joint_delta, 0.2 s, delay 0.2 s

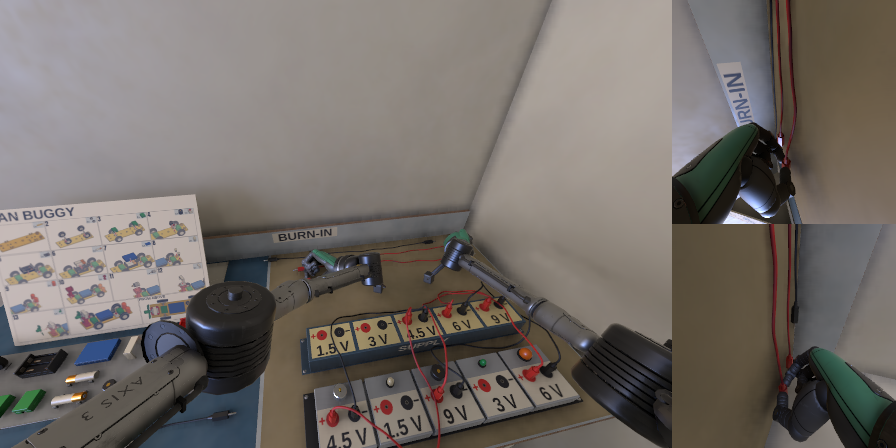R joints 55 31 -58 53 -7 -50 19, 687 -417 10, 15 -79 -59, 98 19 0, 1, tips 18 34 107, 18 57 108, 6 45 64, -10 43 57, -21 41 51. L joints 70 -14 -100 30 22 -94 52, 581 91 13, -17 80 -58, -98 -22 -1, 1, tips 18 -35 106, 18 -57 108, 7 -45 64, -10 -42 57, -22 -42 52. Torso joints 272. Base. Head 0 31. Camera 133 0 541, 80 0 -59, 0 -100 0

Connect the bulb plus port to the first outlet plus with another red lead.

R502517508544517470478499t501511494i502489494m500500499r500501498l500500499 L520521511551503468494499t501489494i502510494m500500499r500500500l500500499 B500500500
